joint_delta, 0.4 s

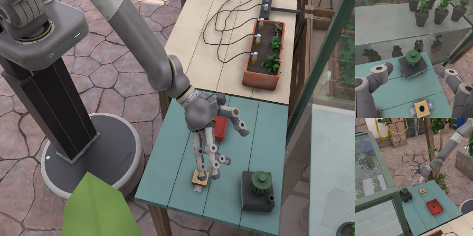R joints 1 43 2 100 10 -18 88, 844 1 229, 80 -1 -60, 0 -100 1, 85, tips 0 -55 176, 30 124 157, 0 53 178, -30 124 157. Torso joints 863. Camera 978 -438 947, -36 48 -80, 84 54 -5

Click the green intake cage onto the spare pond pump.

done
